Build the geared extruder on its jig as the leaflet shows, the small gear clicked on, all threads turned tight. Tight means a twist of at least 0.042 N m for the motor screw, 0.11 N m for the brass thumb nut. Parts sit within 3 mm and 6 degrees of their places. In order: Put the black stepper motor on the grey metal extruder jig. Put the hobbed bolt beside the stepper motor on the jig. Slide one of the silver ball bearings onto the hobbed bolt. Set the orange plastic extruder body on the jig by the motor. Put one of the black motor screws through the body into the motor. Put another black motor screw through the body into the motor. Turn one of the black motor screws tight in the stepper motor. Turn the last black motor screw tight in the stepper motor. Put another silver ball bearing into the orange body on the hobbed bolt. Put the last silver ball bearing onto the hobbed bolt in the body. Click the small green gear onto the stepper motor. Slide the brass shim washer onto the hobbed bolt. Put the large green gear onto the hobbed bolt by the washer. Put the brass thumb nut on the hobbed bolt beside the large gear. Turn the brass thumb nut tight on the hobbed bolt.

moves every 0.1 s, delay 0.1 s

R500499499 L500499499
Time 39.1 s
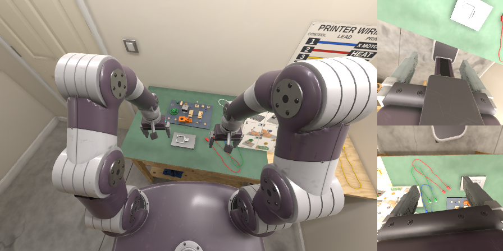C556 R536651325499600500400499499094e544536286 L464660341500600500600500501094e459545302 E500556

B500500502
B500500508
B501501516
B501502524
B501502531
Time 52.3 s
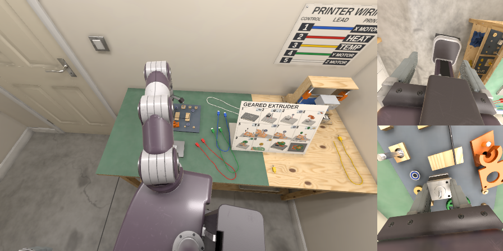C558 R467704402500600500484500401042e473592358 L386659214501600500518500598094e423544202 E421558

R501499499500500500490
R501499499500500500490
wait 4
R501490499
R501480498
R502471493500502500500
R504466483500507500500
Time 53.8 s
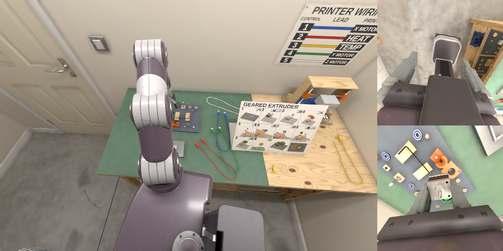C558 R469682378501600501436501423042e473563343 L386659214501600500518500598094e423544202 E421558

R495495451499539501500
R494499450499539500500
R493503448499539500500
R494510449500534501500e491501494
R495516452500528501500e491509493 Le498499500
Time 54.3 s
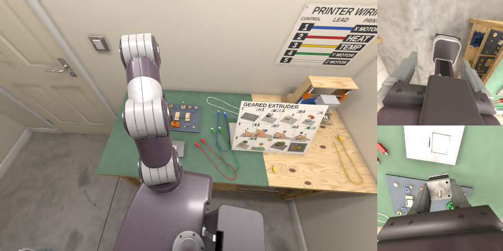C558 R466684351501600501401501485042e470558335 L386659215501600500518500598094e423545202 E421558

R497519462499519500500e494517485 Le498500500
R498520473499511500500
R499516483500505500500
R500509492
R501504496
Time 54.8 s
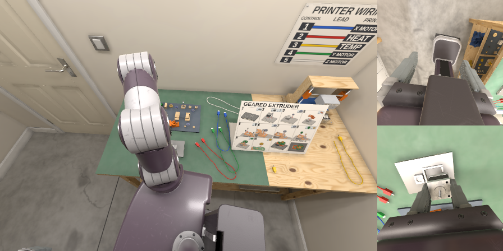C558 R465693339501600500400501505042e468566328 L386658215500600500518500598094e423543202 E421558

hold
hold
hold
R506502497500501500500
R511506495
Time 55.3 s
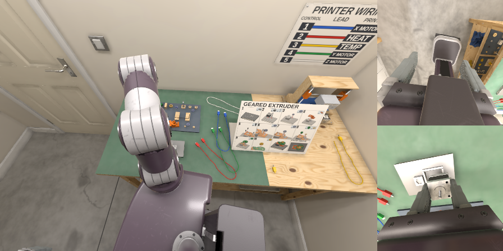C558 R466694338501600500400501506042e469567328 L386658215501600500518500598094e423543202 E421558

R510508496
R506509498
R502506499500500500500
R501503499
R500503500
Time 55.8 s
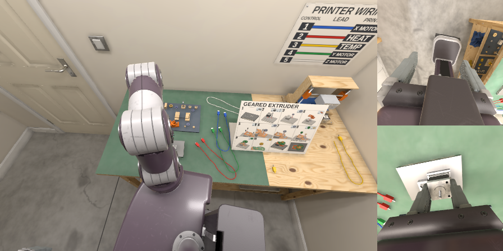C558 R469699338501600500400501506042e471572328 L386658215500600500518500598094e423543202 E421558

R500503499
R501503499
R501503498
hold
hold
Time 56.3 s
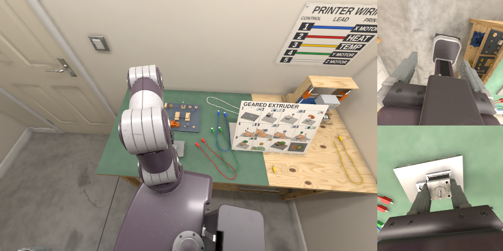C558 R469701338501600500400501506042e471574328 L386658215500600500518500598094e423543202 E421558

R500500499500500500514
hold
hold
R501499499
hold
hold
